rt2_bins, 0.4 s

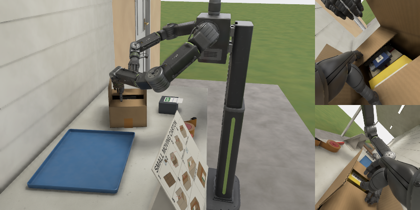R 481 16 231, -8 32 -94, -24 91 33, 20, tips 13 23 105, 18 56 105, 3 56 106, -11 56 102, -23 58 92. L 538 127 125, 0 0 -100, -33 95 0, 81, tips 13 32 88, 18 -110 90, 3 -111 90, -11 -111 87, -26 -105 70. Base. Camera -15 1577 746, 21 -89 -40, -97 -23 1

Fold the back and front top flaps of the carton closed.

0 89 124 136 128 128 102 191 128 128 128 128 128 128 128 128 128 128 128 128 128 128 128 128 128 128 128 128 128 0 129 128 128 128 128 128 128 128 128 128 128 128 128 128 128 128 128 128
